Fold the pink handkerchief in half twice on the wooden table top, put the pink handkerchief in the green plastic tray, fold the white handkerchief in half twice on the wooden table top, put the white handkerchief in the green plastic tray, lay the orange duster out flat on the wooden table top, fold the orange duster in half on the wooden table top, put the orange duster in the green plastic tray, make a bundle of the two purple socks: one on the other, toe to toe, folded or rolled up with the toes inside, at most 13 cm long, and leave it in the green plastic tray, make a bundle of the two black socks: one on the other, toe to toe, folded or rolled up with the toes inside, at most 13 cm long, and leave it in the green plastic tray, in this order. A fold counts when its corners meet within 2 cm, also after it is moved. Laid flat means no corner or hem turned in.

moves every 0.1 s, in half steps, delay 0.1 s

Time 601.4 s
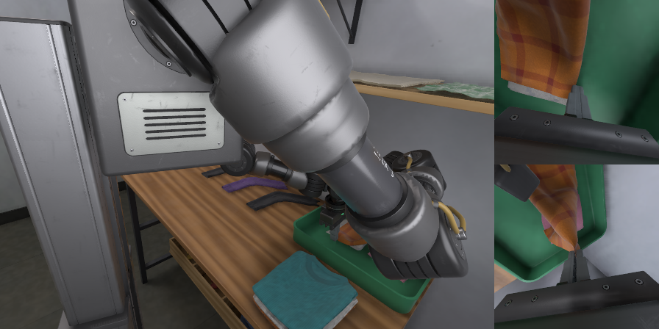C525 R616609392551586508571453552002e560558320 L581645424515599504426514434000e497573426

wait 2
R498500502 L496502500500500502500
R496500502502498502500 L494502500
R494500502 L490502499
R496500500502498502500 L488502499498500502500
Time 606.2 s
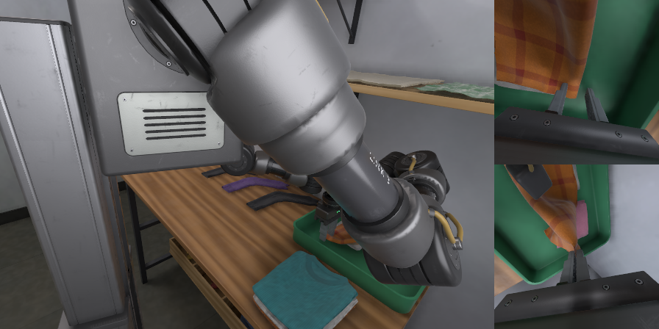C525 R612610393546588514570455555002e558560319 L574644425503600500421503439034e497573426

hold
hold
hold
hold
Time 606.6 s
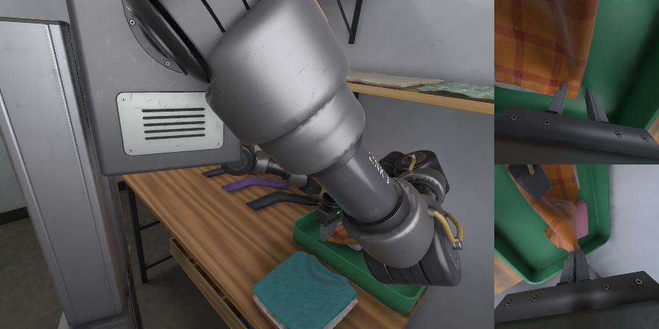C525 R612610393546588514570455555002e558560319 L575645425504600501421503439034e497573426

hold
L498506500502500496500
L498506500505500492500
L498506500504500494500
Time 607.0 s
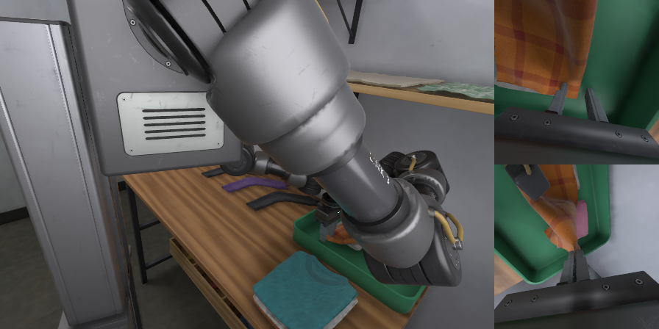C525 R612610393546588514570455555002e558560319 L575645425506600503421507439034e495574427

hold
hold
L500504500500500500496
L502504502500500498492
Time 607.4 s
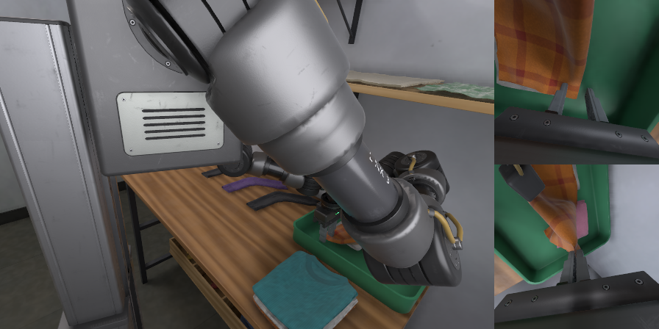C525 R612610393546588514570455555002e558560319 L575645425507600504421508439031e495574427

hold
L502504504502500498496
L504504504
L506504504502500498496
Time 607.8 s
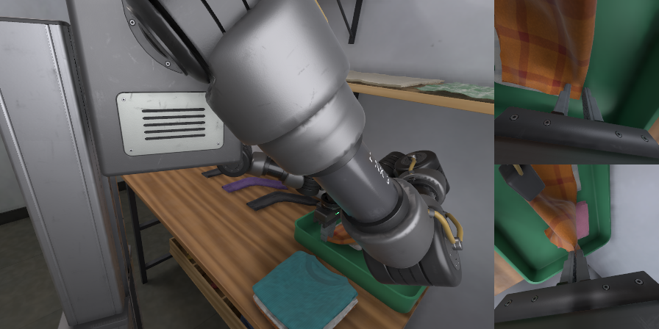C525 R612610393546588514570454555002e558560319 L575645425508600505421509439023e495574427

L506504504
L504504504500500498494
L506504504
L504502504500500500495
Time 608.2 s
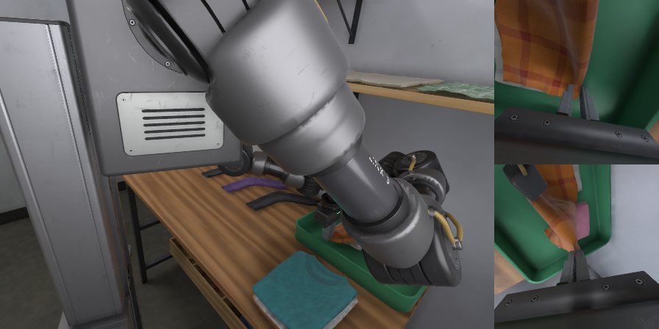C525 R612610393546588514570455555002e558560319 L576645426509599505421510439014e495574428

L506502504
L504504504500500500497
L504502504
L504502504500500500505
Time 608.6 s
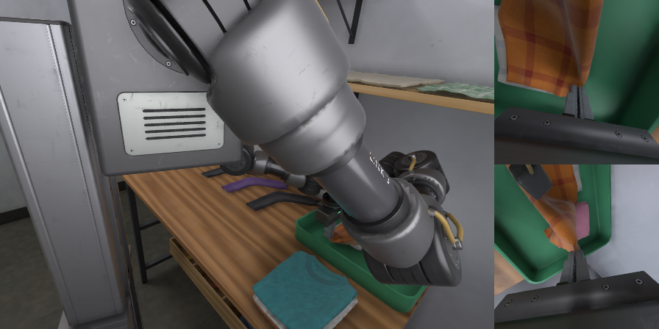C525 R612610393546588514570455555002e558560319 L577645427509599505421510439002e496574428

hold
hold
hold
hold
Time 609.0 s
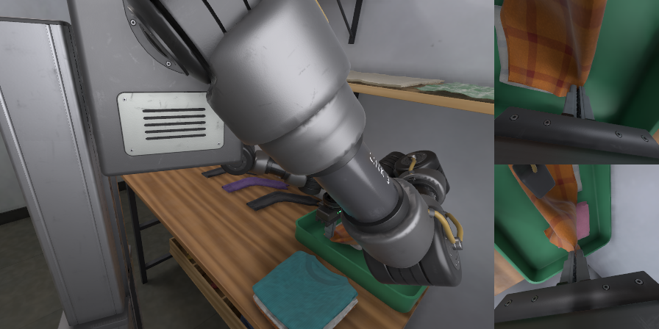C525 R612610393546588514570455555002e558560319 L577645427509599505421510439004e497573428

hold
hold
L500504500500502500495
hold
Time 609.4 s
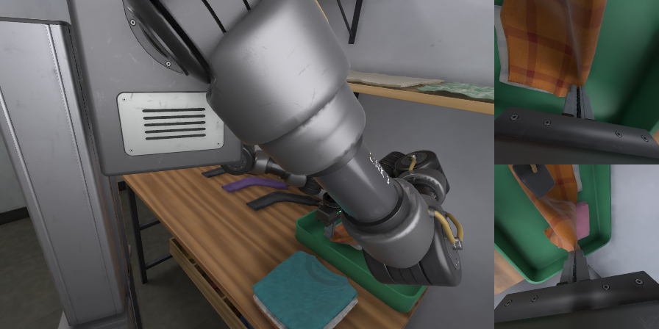C525 R612610393546588514570455555002e558560319 L577645427509599505421510439004e497573428

L498502500500500500500
hold
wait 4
L496502498
L494502496498500502500
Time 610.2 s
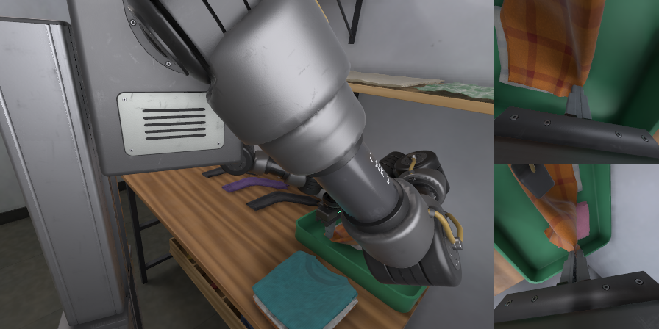C525 R612610393546588514570455555002e558560319 L577645427509599505421511439000e496573428

L490502493498500504500
L489502491498500504500
L487502491498500504500
L485502491496500506500
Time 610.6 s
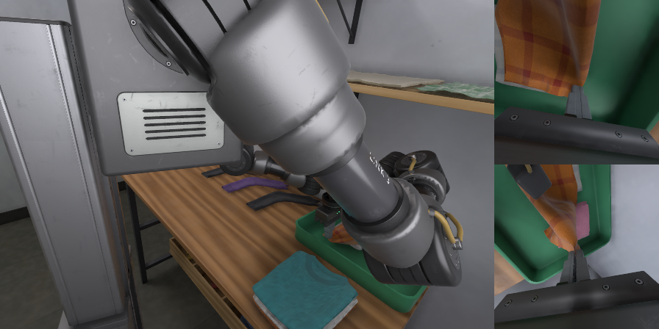C525 R612610393546588514570455555002e558560319 L576645426508600504421509439000e496574428

L485502491
L487502491496500504500
L489502491498500504500
L490502493498500504500
